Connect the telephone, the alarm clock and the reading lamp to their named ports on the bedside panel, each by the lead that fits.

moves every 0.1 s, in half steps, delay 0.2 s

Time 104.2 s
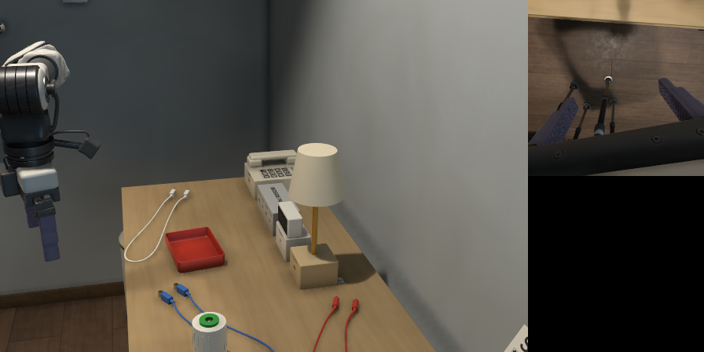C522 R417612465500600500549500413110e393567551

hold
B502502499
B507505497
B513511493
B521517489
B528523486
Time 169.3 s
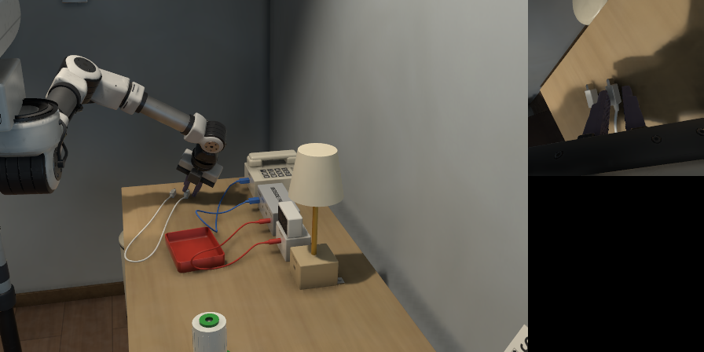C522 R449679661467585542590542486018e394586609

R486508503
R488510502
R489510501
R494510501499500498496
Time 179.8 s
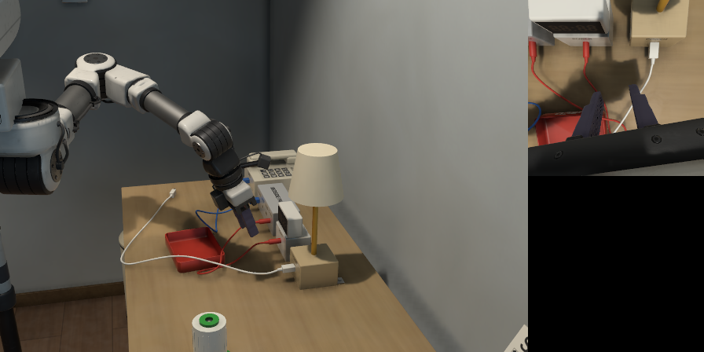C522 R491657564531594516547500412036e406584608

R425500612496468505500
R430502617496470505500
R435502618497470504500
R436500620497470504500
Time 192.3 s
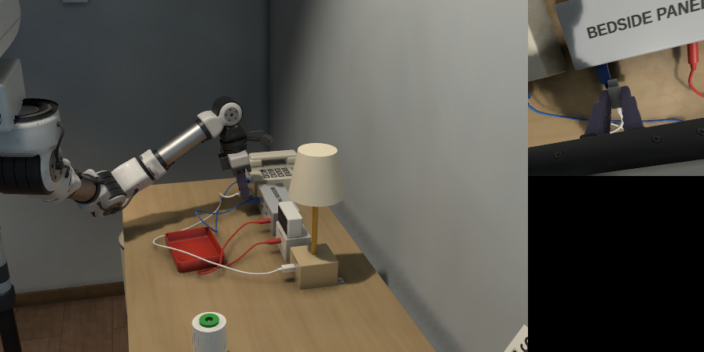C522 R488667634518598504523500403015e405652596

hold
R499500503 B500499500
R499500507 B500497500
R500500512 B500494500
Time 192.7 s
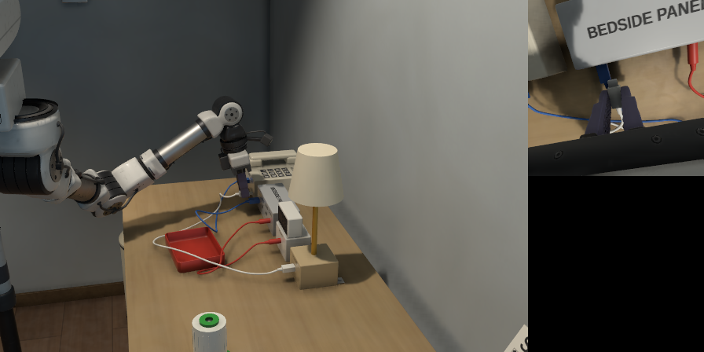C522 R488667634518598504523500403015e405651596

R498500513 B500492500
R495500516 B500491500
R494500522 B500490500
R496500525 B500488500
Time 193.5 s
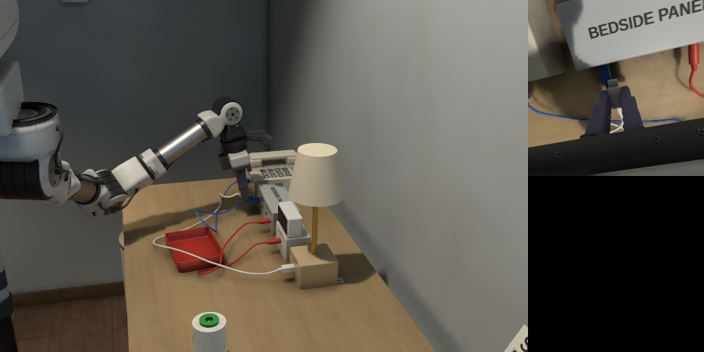C522 R488667634518598504523500403015e407649591

R493498533 B500483500
R493500533 B500482500
R492500534 B500482500
R492500534 B500482500
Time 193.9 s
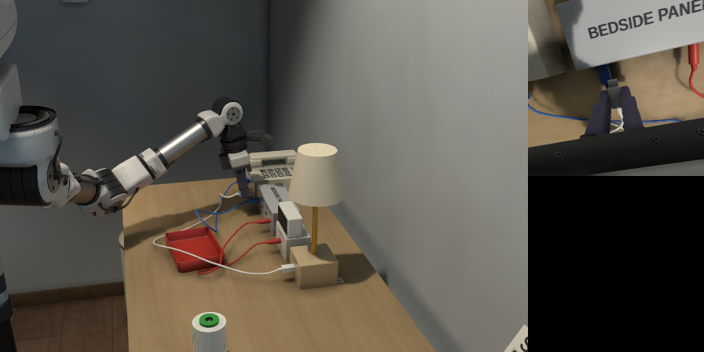C522 R488668634518598504523500403015e408646587

R492498534503500501500 B500483500
R492500534 B500483500
R493500533 B500484500
R494500531 B500484500
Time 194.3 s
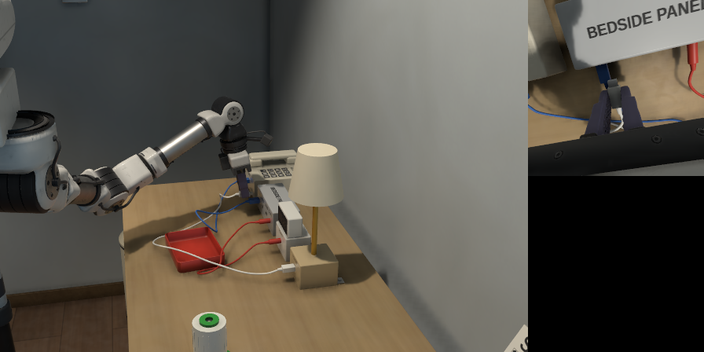C522 R488667634518598504523500403015e410643581

R495500528 B500485500
R494500526 B500486501
R495500523 B500488500
R495500521 B500490500
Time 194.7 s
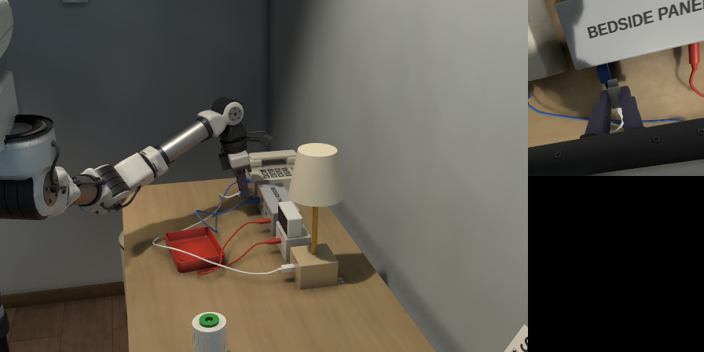C522 R488668634518598505523500403015e412640576

R495500516 B500491500
R496500514 B500493500
R497500511 B500494500
R499500507
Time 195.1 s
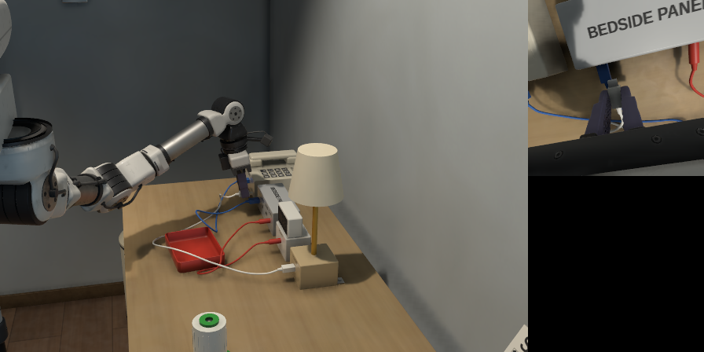C522 R488667634518598505523501403015e414637573

B500498500
hold
hold
R500500500
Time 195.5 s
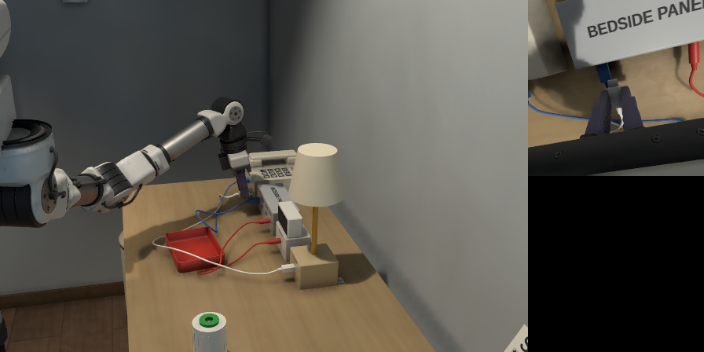C522 R488667634518598505523501403015e415637572

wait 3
R505500488
R509502475
R517504456
R522504444
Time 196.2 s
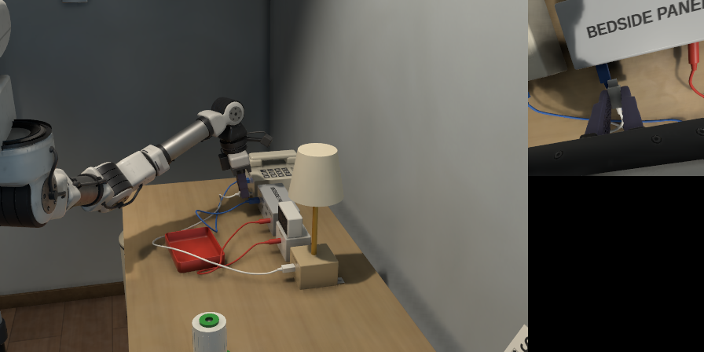C522 R488667634518598505523501403015e415637571

R524506441497500499500
R524510448
R521518463
R517526477
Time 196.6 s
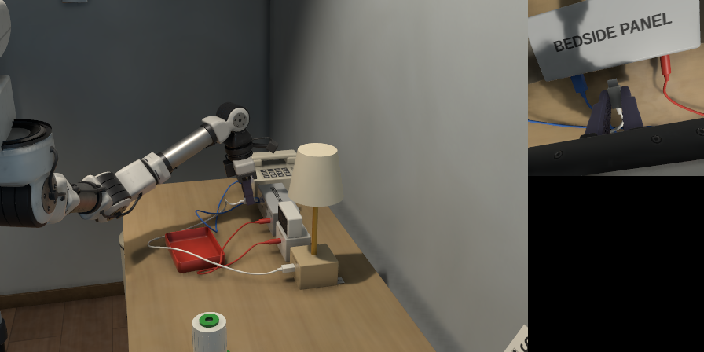C522 R491668625518598505523501403015e414642569

R514528488
R511524491
hold
R502506499
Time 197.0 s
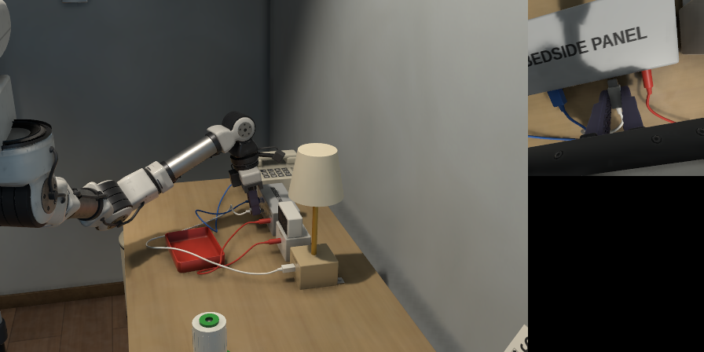C522 R495673618518598504523500403015e415646567

hold
hold
hold
hold
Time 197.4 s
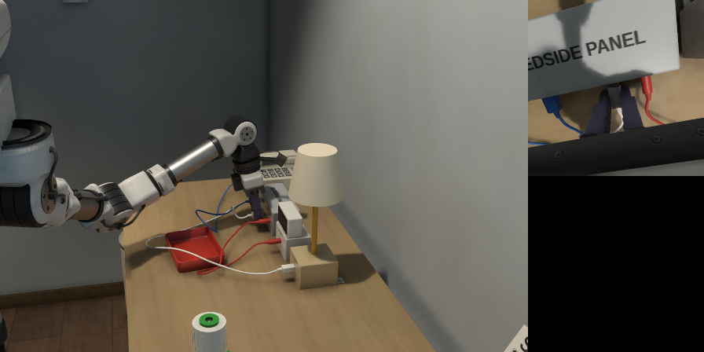C522 R496675618518598504523500403015e415646567

R503498501
R505498502
R510500501502500499500
R513500502
R515500503501500497500
R521502505
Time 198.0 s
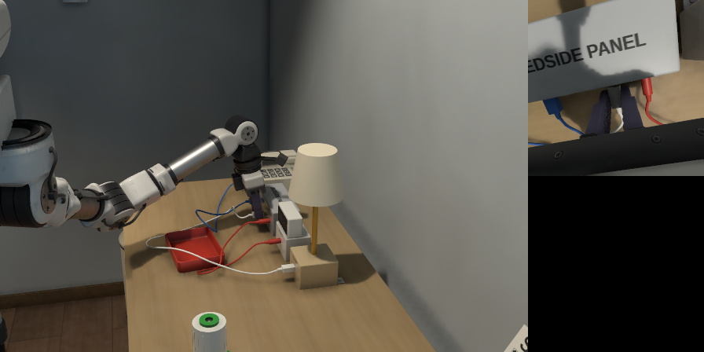C522 R497674618518598504523500403015e416646567

R526502506503500494500
R531502506
R501502502500500500500
hold
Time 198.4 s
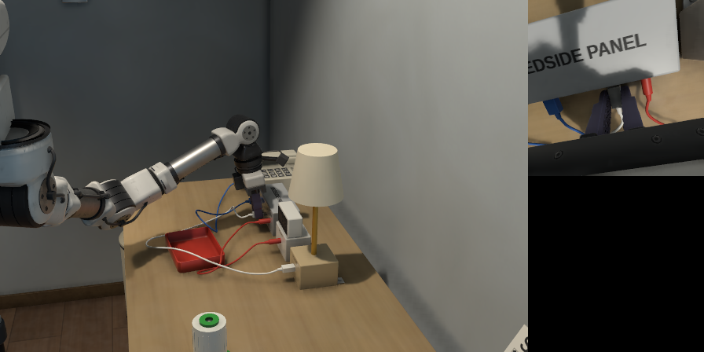C522 R497674618517599503522499402015e417645567

hold
R504500498
hold
hold
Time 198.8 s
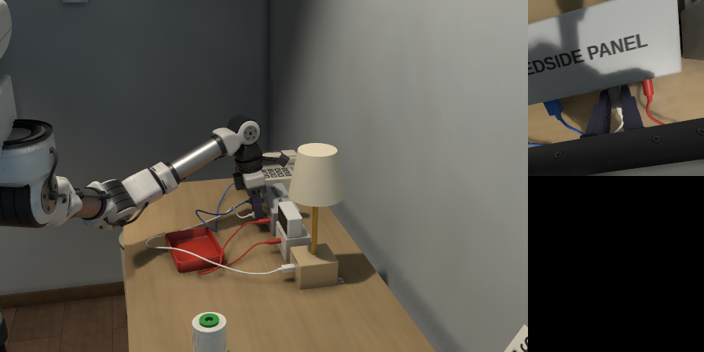C522 R497675618516599503522499402015e417645567

R499504498
R496502497
hold
R498498501
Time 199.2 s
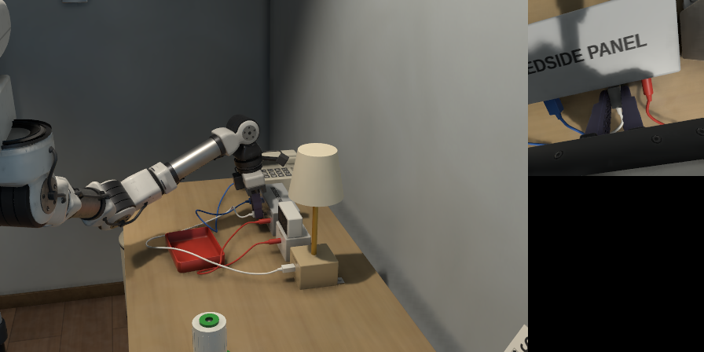C522 R497674618517599503522499402015e417645567

hold
hold
hold
hold
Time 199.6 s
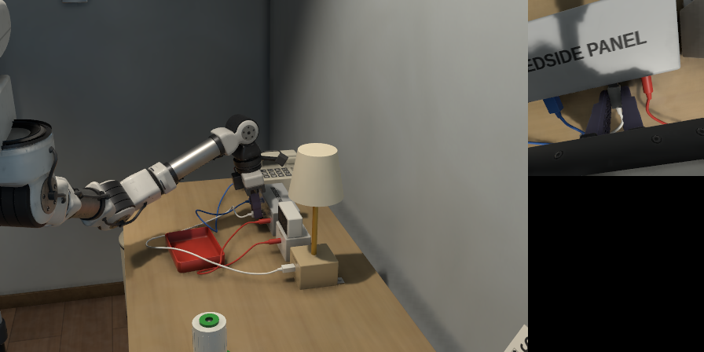C522 R496674618517599503522499402015e416645567

hold
R498500501
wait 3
R502500499
R507500501
R511500503
R514500504
R514502504501500497500
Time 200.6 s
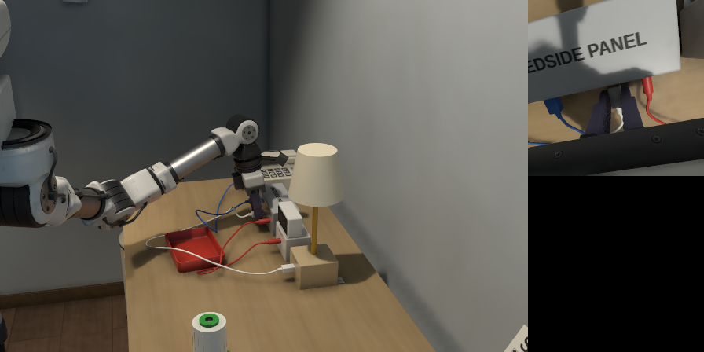C522 R497674618516599503522499402015e417645567

R517502502
R518502504502500495500
R521502505
R515502503
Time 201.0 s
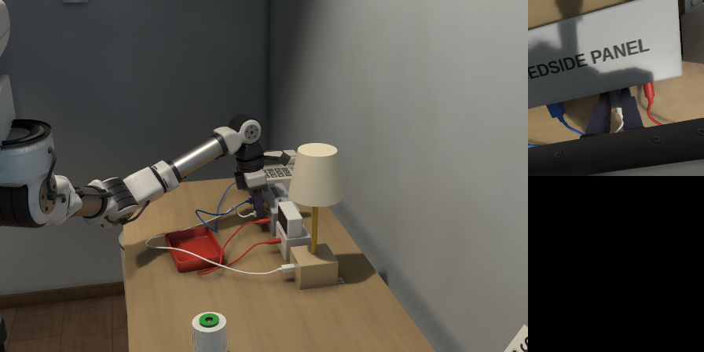C522 R498674618516599502522499402015e418644567

hold
hold
R504502500
R497502499
R496500497
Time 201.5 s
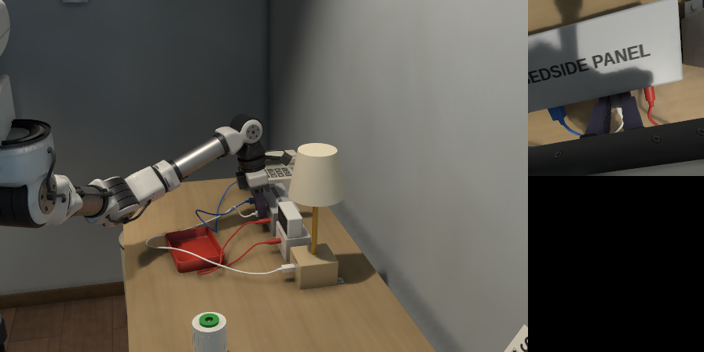C522 R499674619517599502522498403015e419643568

hold
hold
R499500498500500500510
R499500498500500500509
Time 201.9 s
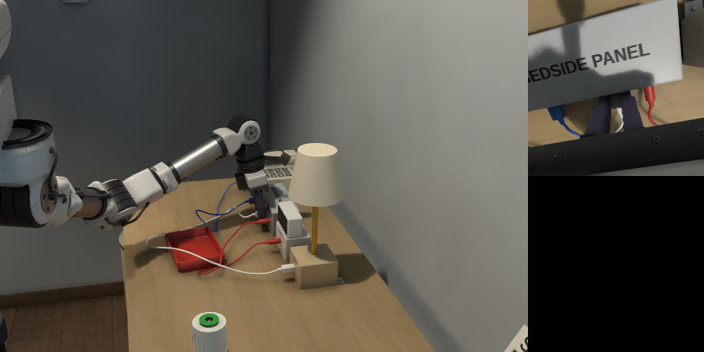C522 R499674619519598504522499403015e418645567

hold
R499500498
hold
hold
hold
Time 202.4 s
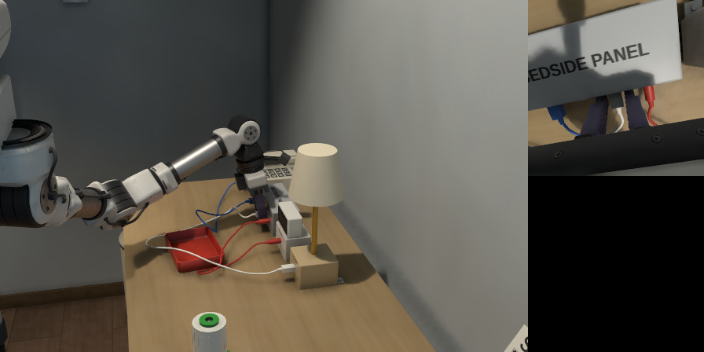C522 R499674619519598504522499403025e417645567

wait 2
R497486499
R493470499500500500526
R475444496
R454424491
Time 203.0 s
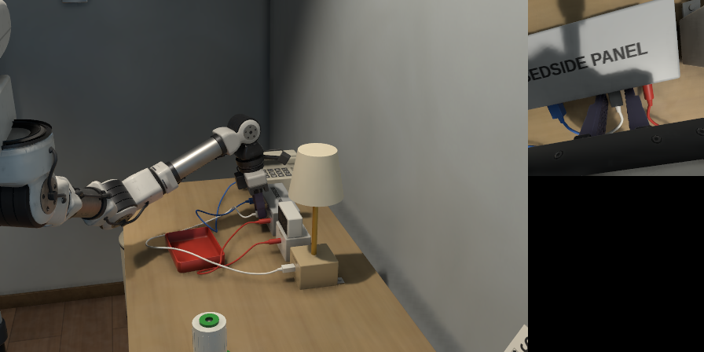C522 R499674618519598504522499403024e417645567

R431406488
R416402485498500501500
R415408483e439472518
R425420484e430456523
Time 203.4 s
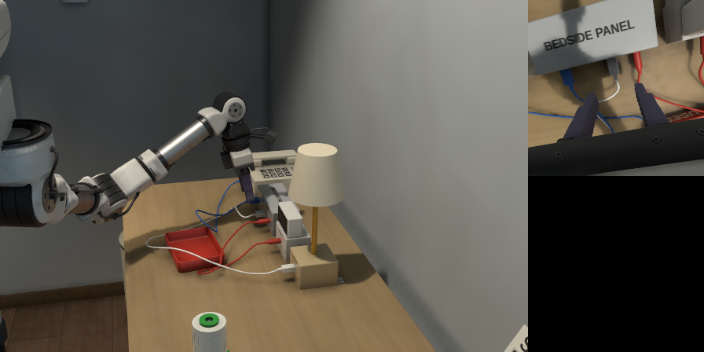C522 R488657616519598504522500403050e412642569

R444442490e438454520
R464464493e458470512
R484484495e481482506
R495494498
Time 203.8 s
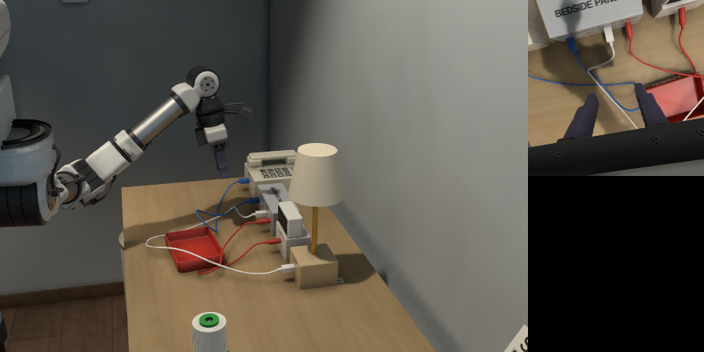C522 R475643613519598504522500403050e399636573

hold
hold
hold
hold
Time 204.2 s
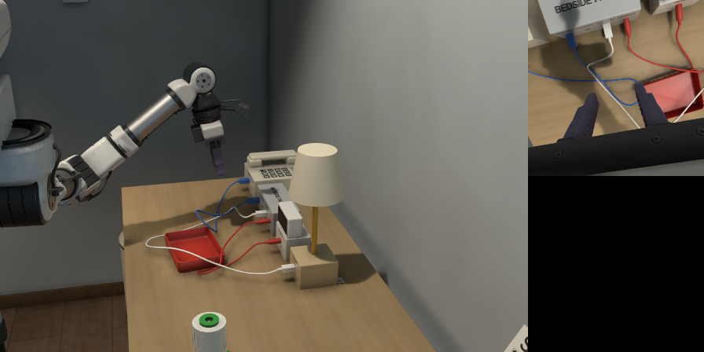C522 R473642613518598503522499402050e397633574

hold
hold
hold
hold
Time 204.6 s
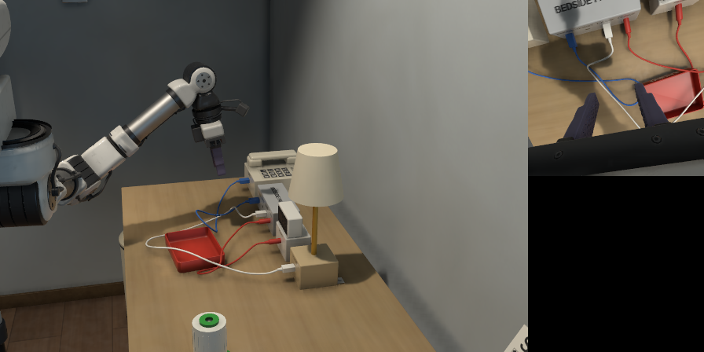C522 R473642613518598503522499402050e397633574

hold
hold
hold
hold
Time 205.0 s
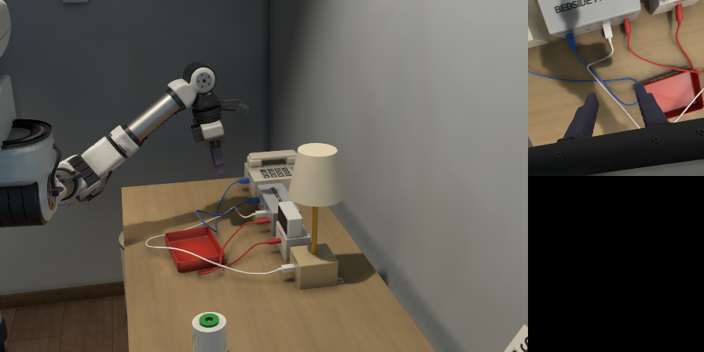C522 R473642613518598503522499402050e397633574

done
